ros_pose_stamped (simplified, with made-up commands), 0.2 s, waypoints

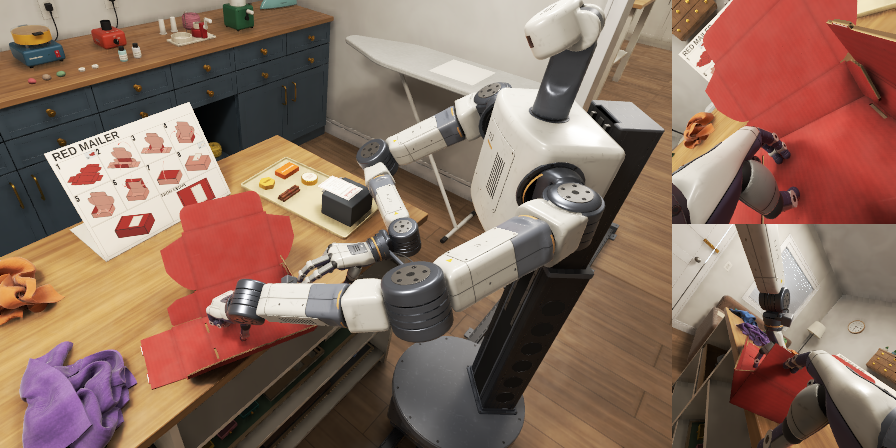R 493 135 904, 55 17 -82, 78 24 58, 96, tips 15 -12 123, 24 105 124, 6 107 125, -10 40 66, -21 39 59. L 686 206 837, 1 0 -100, -63 78 0, 40, tips 14 -20 124, 24 -75 125, 6 -75 125, -10 -41 65, -21 -39 59. Base. Camera 512 856 1683, -4 -77 -63, -100 1 5
right_pose: {position: {x: 0.4926, y: 0.1352, z: 0.9038}, orientation: {x: 0.568, y: 0.766, z: 0.242, w: 0.180}}
right_gripper: {position: 0.0960}
right_thumb: {thumb_x: 0.0155, thumb_y: -0.0118, thumb_z: 0.1231}
right_index: {index_x: 0.0236, index_y: 0.1045, index_z: 0.1244}
right_middle: {middle_x: 0.0058, middle_y: 0.1067, middle_z: 0.1254}
right_ring: {ring_x: -0.0103, ring_y: 0.0398, ring_z: 0.0662}
right_little: {little_x: -0.0212, little_y: 0.0388, little_z: 0.0594}
left_pose: {position: {x: 0.6857, y: 0.2058, z: 0.8369}, orientation: {x: -0.335, y: 0.942, z: -0.001, w: 0.004}}
left_gripper: {position: 0.0405}
left_thumb: {thumb_x: 0.0144, thumb_y: -0.0195, thumb_z: 0.1236}
left_index: {index_x: 0.0236, index_y: -0.0748, index_z: 0.1249}
left_middle: {middle_x: 0.0063, middle_y: -0.0751, middle_z: 0.1248}
left_ring: {ring_x: -0.0095, ring_y: -0.0406, ring_z: 0.0647}
left_little: {little_x: -0.0211, little_y: -0.0389, little_z: 0.0590}
base: {forward: 0.0000, left: 0.0000, turn_left: 0.000}

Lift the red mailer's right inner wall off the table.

right_pose: {position: {x: 0.4615, y: 0.1191, z: 0.9007}, orientation: {x: 0.564, y: 0.763, z: 0.252, w: 0.189}}
right_thumb: {thumb_x: 0.0154, thumb_y: -0.0120, thumb_z: 0.1235}
right_index: {index_x: 0.0236, index_y: 0.1075, index_z: 0.1236}
right_middle: {middle_x: 0.0066, middle_y: 0.1067, middle_z: 0.1251}
right_ring: {ring_x: -0.0104, ring_y: 0.0399, ring_z: 0.0663}
right_little: {little_x: -0.0207, little_y: 0.0393, little_z: 0.0589}
left_pose: {position: {x: 0.6830, y: 0.2071, z: 0.8219}, orientation: {x: -0.338, y: 0.941, z: 0.003, w: -0.003}}
left_gripper: {position: 0.0417}
left_thumb: {thumb_x: 0.0151, thumb_y: -0.0193, thumb_z: 0.1241}
left_index: {index_x: 0.0237, index_y: -0.0752, index_z: 0.1255}
left_middle: {middle_x: 0.0063, middle_y: -0.0747, middle_z: 0.1248}
left_little: {little_x: -0.0207, little_y: -0.0389, little_z: 0.0587}
base: {forward: -0.0002, left: -0.0002, turn_left: 0.000}
